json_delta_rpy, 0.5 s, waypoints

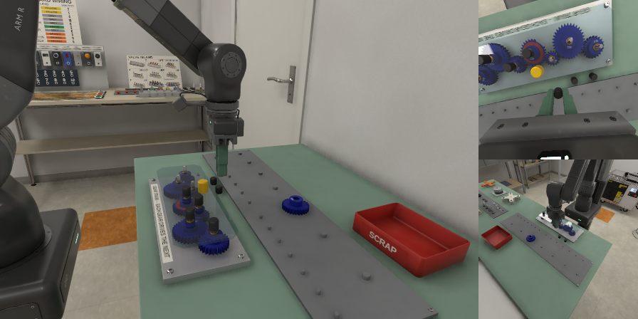R 487 26 72, 0 0 -100, 15 99 0, 17. Base. Camera 310 -550 323, 33 87 -35, 94 -34 3

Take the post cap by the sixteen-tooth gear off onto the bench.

{"arm": {"position": {"x": 8.3, "y": 1.0, "z": -63.9}, "rotation": {"roll": -0.3, "pitch": -0.3, "yaw": 8.3}, "grip": 0.00}, "base": {"forward": 0.0, "left": 0.1, "turn_left": 0.0}}
